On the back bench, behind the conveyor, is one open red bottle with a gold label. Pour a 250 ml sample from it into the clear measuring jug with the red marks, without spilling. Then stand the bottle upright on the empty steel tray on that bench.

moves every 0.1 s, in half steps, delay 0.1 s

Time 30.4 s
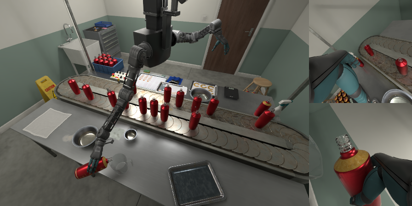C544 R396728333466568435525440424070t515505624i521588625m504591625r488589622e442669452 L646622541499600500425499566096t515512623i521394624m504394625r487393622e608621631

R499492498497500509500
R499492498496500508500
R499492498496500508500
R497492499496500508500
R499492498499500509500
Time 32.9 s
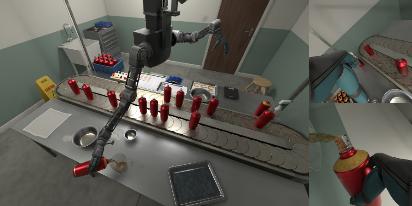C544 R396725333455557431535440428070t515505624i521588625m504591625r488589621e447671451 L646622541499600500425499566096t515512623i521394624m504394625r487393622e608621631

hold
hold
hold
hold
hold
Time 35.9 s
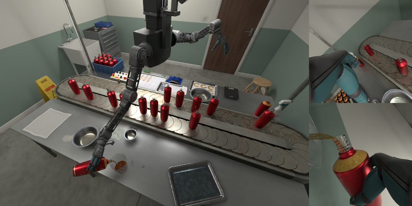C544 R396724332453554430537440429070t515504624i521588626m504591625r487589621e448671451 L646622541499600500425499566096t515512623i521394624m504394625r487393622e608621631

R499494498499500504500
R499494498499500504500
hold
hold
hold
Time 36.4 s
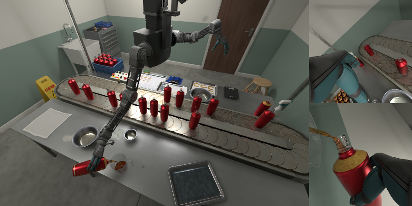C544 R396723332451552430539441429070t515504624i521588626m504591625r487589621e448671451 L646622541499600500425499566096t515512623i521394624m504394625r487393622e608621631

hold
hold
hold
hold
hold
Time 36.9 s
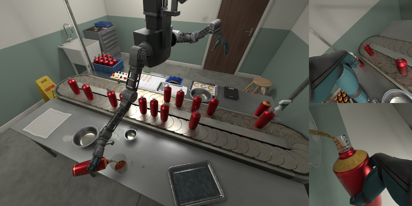C544 R396723332451552430539441429070t515504624i521588626m504591625r487589621e448671451 L646622541499600500425499566096t515512623i521394624m504394625r487393622e608621631

hold
R500496500498498501500
R501496502497498503500
hold
R502496499
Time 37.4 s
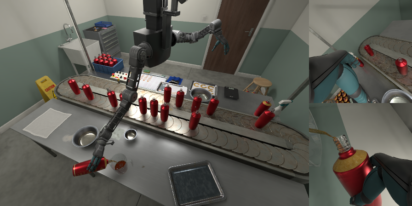C544 R396723333451550429540441430070t515504624i521588626m504591625r487589621e449671451 L646622541499600500425499566096t515512623i521394624m504394625r487393622e608621631

hold
hold
hold
hold
hold
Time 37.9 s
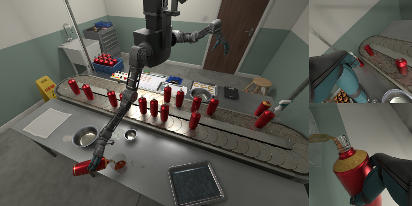C544 R396723333451551429540441430070t515504624i521588626m504591625r487589621e449671451 L646622541499600500425499566096t515512623i521394624m504394625r487393622e608621631

Rt500536495i499484499r501495500
hold
hold
hold
hold
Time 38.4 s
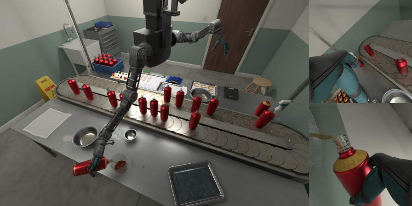C544 R396723333451551429540441430070t516504624i521588626m504591625r488589621e449671451 L646622541499600500425499566096t515512623i521394624m504394625r487393622e608621631

R499498498499502503500
R499498496
hold
hold
hold
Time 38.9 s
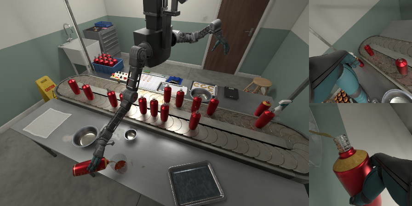C544 R396723332450550429540441430070t516504624i521588626m504591625r488589621e449671450 L646622541499600500425499566096t515512623i521394624m504394625r487393622e608621631

hold
hold
R500498500502500499500
R497504499507500487500
R497510497509500476500
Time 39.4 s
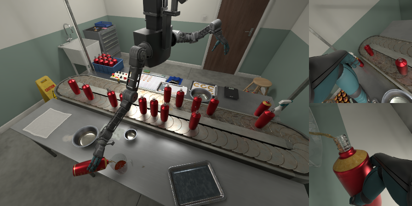C544 R396724333452553430538441429070t516504624i521588626m504591625r488589621e448671451 L646622541499600500425499566096t515512623i521394624m504394625r487393622e608621631

R495510497511500469500
R499512498515500466500
R502512499514500464500e466490504
R504508499514500464500e464488505
R506500500514500464500e452488513
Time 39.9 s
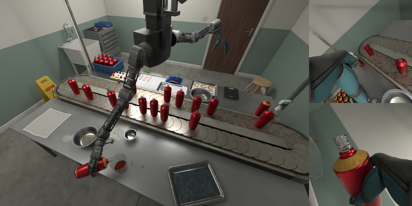C544 R397729333472573438519441422070t516504624i521588625m504591625r488589621e440668452 L646622541499600500425499566096t515512623i521394624m504394625r487393622e608620631

R507492502514500464500
R511480503514500464500
R513468502514498464500
R514454504511498463500
R514448506513498462500
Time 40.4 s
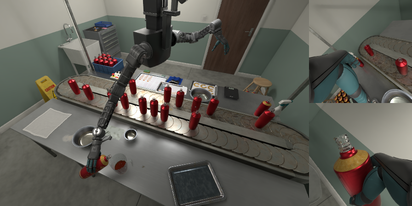C544 R400724334498586448501448414070t516504624i521588625m504591625r488589621e420659458 L646622541499600500425499566096t515512623i521394624m504394625r487393622e608621631

R519454507516498464500
R519460507516496466500
R519466507516494466500
R517470507516494466500
R516472505516494466500
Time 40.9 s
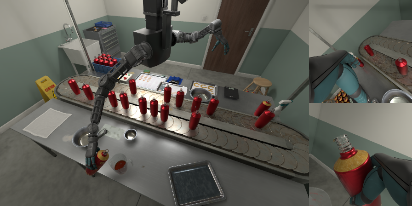C544 R406714337529588462490464407070t515504624i521588625m504591625r488589621e406642456 L646622541499600500425499566096t515512623i521394624m504394625r487393622e608621631

R517472507516494466500
R515474508517494467500
R513476508517494467500
R516476505517492467500
R517478507515492468500
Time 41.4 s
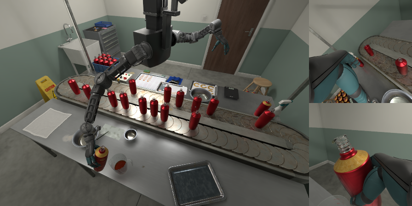C544 R412708340557579478487483402070t514505624i521588625m504591625r488589621e404635451 L646622541499600500425499566096t515512623i521394624m504394625r487393622e608621631

R515480508514494471500
R513484507513496473500
R511486503512496477500
R509490503509496482500
R504492501
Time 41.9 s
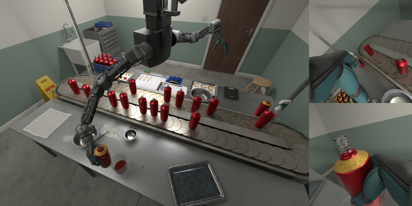C544 R417704342575565489489497401070t513505624i521588625m504592625r487590621e406635447 L646622540499600500425499566096t515512623i521394624m504394625r487393622e608620631

hold
Rt503536495
hold
hold
Rt504536495
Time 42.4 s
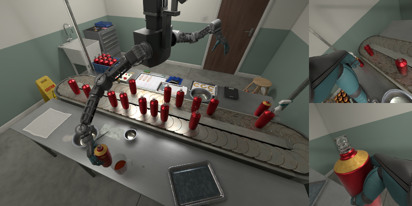C544 R417704343576564490489498401070t513505624i521588625m504592625r487590621e406635447 L646622541499600500425499566096t515512623i521394624m504394625r487393622e608621631

hold
R498496501
hold
hold
hold
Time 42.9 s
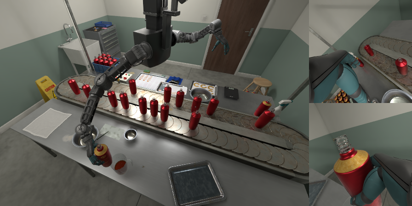C544 R417704343576564490489498401070t514505624i521588625m504592625r487590621e406635447 L646622541499600500425499566096t515512623i521394624m504394625r487393622e608621631

Rt505536495
R499498498
hold
B504501500
B511504500
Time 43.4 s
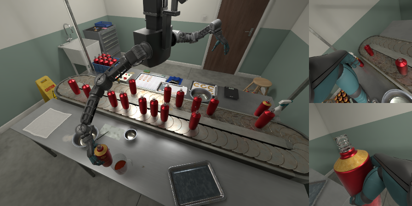C544 R417704343576564490489498401070t516505624i521588625m504592625r488589621e407635447 L646622540499600500425499566096t515512623i521394624m504394625r487393622e608621631

B519507500
B528509500
B536511500
B542514500
B548516501
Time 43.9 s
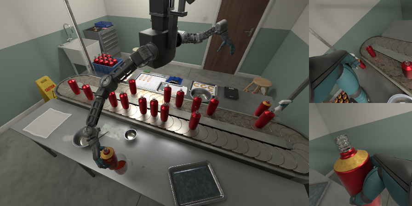C544 R433704336576564490489497401070t516505624i521588625m504592625r488589621e422635440 L662622534499600500425500566096t515512623i521394624m504394625r487393622e624621625

B554518501
B559519500
B563520500
Rt502536495 B565521500
B566522501
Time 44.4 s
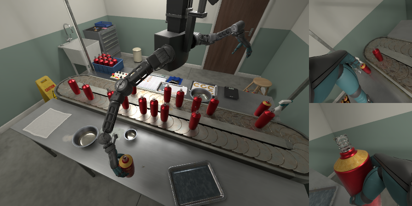C544 R464704323576564490489498401070t516505624i521588625m504592625r488589621e453635427 L693622521499600500425499566096t515512623i521394624m504394625r487393622e655621612

B567522501
B568522500
B567522500
B564521500
B560519501
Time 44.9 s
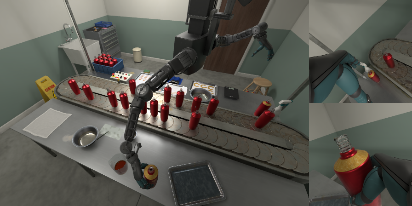C544 R500704309576564490489498401070t515505624i521588625m504592625r488589621e488635413 L728622507500600500424500566096t515512623i521394624m504394625r487393622e690621598

B556518500
B552517500
B546515500
B539513501
B532510500
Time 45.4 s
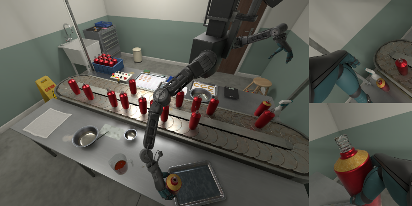C544 R526704298576564490489498401070t515505624i521588625m504592625r488589621e514635402 L754622496499600500424500565096t515512623i521394624m504394625r487393622e715620587

B525508500
B517506500
B508503500
hold
hold
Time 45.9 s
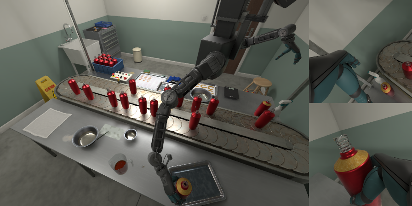C544 R534704295576564490489498401070t515505624i521588625m504592625r488589621e522635399 L761622493499600500424499565096t515512623i521394624m504394625r487393622e723620584

hold
hold
hold
hold
R516506510500496500500
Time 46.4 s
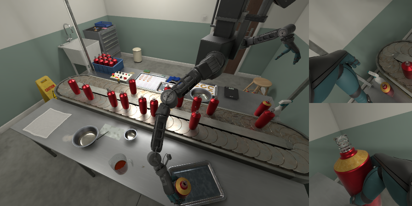C544 R533704295576564490489498401070t515505624i521588625m504592625r488589621e522635399 L761622493499600500424499565096t515512623i521394624m504394625r487393622e723621584

R536516522500494500500
R552528532500492500500
R559532536500490500500
R565536540501486497500
R570542543501486497500
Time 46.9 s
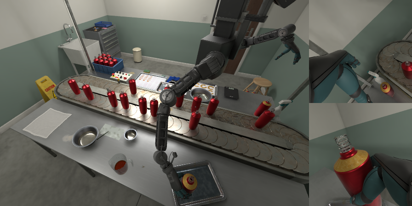C544 R547712303577564497498498400070t515505624i521588625m504592625r488589621e521638405 L761622493499600500424499565096t515512623i521394624m504394625r487393622e723620584

R573546544500488500500
R570548543500488500500
R565554540499488498500
R562558537499488498500
R557562535500490500500e531544505
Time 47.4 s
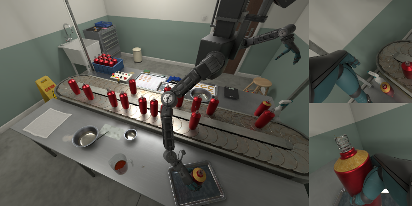C544 R566727315578563506509498400070t515505624i521588625m504592625r488589621e525647408 L761622493499600500424499565096t515512623i521394624m504394625r487393622e723620584

R546562527500490500500e538544501
R534560521
R521552512500496500500
R508540506
R502530499
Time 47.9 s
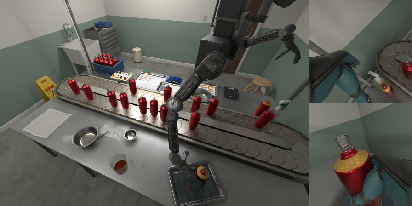C544 R575742321578562510515498401070t515505624i521588625m504592625r488589621e535657407 L761622493500600500424499565096t515512623i521394624m504394625r487393622e723620584

R499520498501500502500
R499514498
R497510499t501536495m500489500
R497508499
R497504499
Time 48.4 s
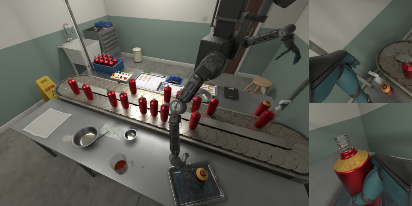C544 R575747321578562511515498401070t515505624i521588625m504592625r488589621e540659405 L761622493499600500424499565096t515512623i521394624m504394625r487393622e723620584

hold
hold
R500498500
hold
hold
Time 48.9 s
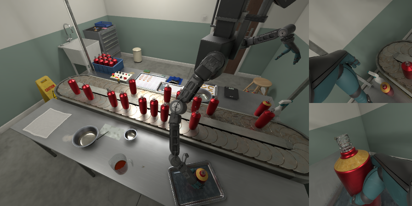C544 R575747321577562511515498401070t516505624i521588625m504592626r488589621e540659404 L761622493499600500424499565096t515512623i521394624m504394625r487393622e723621584

hold
R500498500
hold
hold
R499498498
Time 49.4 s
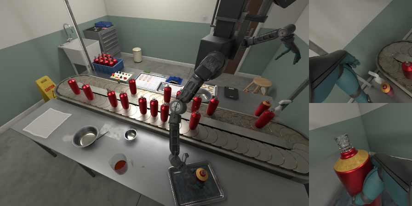C544 R575747321577562511515498401070t515505624i521588625m504592626r488589621e539659405 L761622493499600500424499565096t515512623i521394624m504394625r487393622e723621584

Rt501533495i500484499
R499500498t500516499i500492500m500495500r500498500
Rt500499500i500501500m500501500r500501500
Rt500498500i500502500m500502500r500502500
Rt500496500i500504500m500504500r500504500
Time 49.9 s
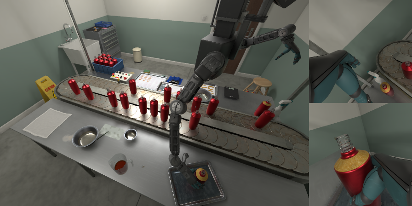C544 R575747321577562511515498401074t515503624i521590625m504593626r487591621e540659404 L761622493499600500424500565096t515512623i521394624m504394625r487393622e723620584

Rt500488500i500511500m500511500r500510500
Rt500484498i500514499m500512500r500514500
Rt500489498i500509499
Rt500496499i500504499r500506500
Ri500504499
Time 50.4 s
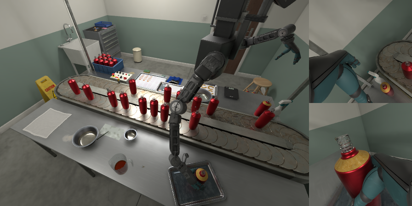C544 R575747321577563511515498401096t515487623i521605624m504606626r487606622e540659404 L761622493499600500424499565096t515512623i521394624m504394625r487393622e723621584

Ri500503499
Ri501500500
Ri500498501
R498502501
R494504502
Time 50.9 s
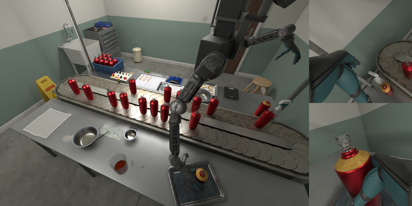C544 R575747321577563511515498401096t515487623i521607624m504606626r487607622e540659404 L761622493499600500424499565096t515512623i521394624m504394625r487393622e723621584

R488500502
R480490498
R469474495
R460460494
R452448494
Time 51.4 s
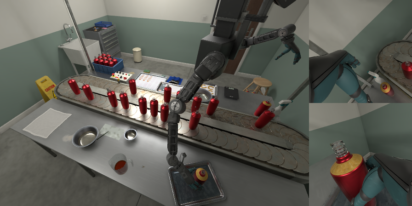C544 R568742320577563510515498401096t515487623i521606624m504606626r487607622e535656405 L761622493499600500424499565096t515512623i521394624m504394625r487393622e723621584

R445436492
R438424490
R436418491
R439414492
R441412493
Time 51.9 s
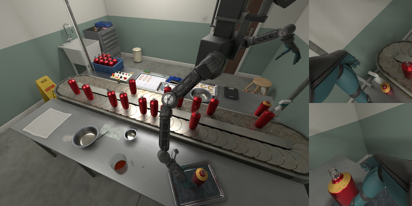C544 R552722318577563510515498401096t515487623i521606624m504606626r487607622e522642407 L761622493499600500424500565096t515512623i521394624m504394625r487393622e723621584

R448416493e466454511
R454422493
R461434495
R469444495501498497500
R480462496
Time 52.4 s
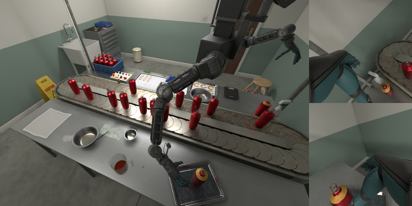C544 R539702316577563511515498401096t515487623i521606624m504606626r487607622e515630410 L761622493499600500424499565096t515512623i521394624m504394625r487393622e723621584

hold
hold
hold
hold
hold
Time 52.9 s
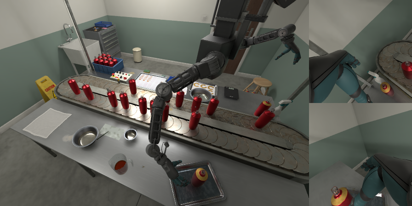C544 R539700316577562511515499401096t515487623i521606624m504606626r487607622e514630410 L761622493499600500424499565096t515512623i521394624m504394625r487393622e723621584

hold
R501502502
hold
hold
hold
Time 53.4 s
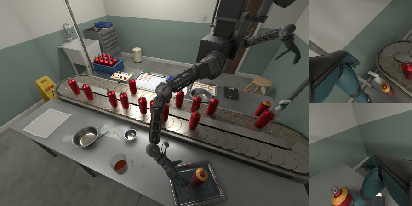C544 R539700316578562511515499401096t515487623i521606624m504606626r487607622e514630410 L761622493499600500424499565096t515512623i521394624m504394625r487393622e723621584

hold
hold
hold
hold
hold
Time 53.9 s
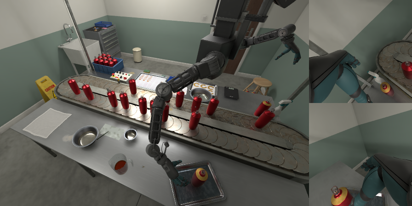C544 R539700316577562511515499401096t515487623i521606624m504606626r487607622e514630410 L761622493499600500424499565096t515512623i521394624m504394625r487393622e723621584

hold
hold
hold
hold
hold
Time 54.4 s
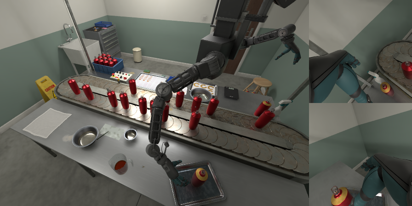C544 R539700316577562511515499401096t515487623i521606624m504606626r487607622e514630410 L761622493499600500424499565096t515512623i521394624m504394625r487393622e723621584

hold
hold
hold
hold
hold
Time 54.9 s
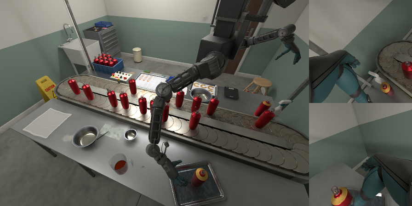C544 R539700316577562511515499401096t515487623i521606624m504606626r487607622e514630410 L761622493499600500424499565096t515512623i521394624m504394625r487393622e723621584

done
